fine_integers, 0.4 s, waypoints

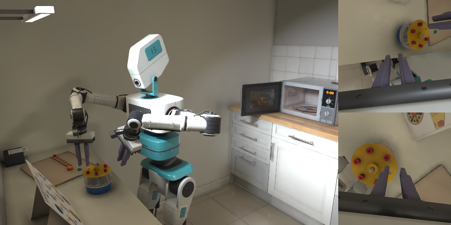R 464 -65 153, 1 0 -100, 70 -71 0, 29. L 390 182 223, 0 -50 -86, 1 -86 50, 20. Base. Camera 1006 1203 778, -64 -72 -27, -74 67 -3
46409,-6528,15270,29086,11866,120,2863,39016,18154,22271,26143,104,10,1995,0,0,0

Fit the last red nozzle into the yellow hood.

45632,-21355,12789,29471,10772,63,2863,39042,18098,22258,26155,106,8,1995,-15,4,-1
